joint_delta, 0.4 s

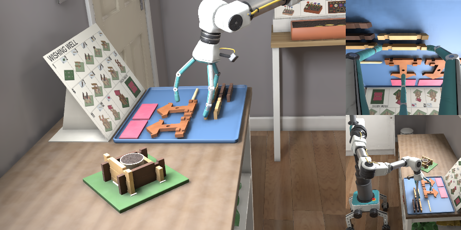R joints 69 79 -81 117 69 -68 -17, 544 -438 836, 25 -1 -97, 50 86 13, 129, tips 0 -73 199, 65 41 200, -54 31 201. Torso joints 330. Base. Camera 315 948 1383, 20 -90 -38, -98 -18 -10

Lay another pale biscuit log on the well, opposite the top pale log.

R547490494522518463499486t500509501i490487502m499500500 B500500500
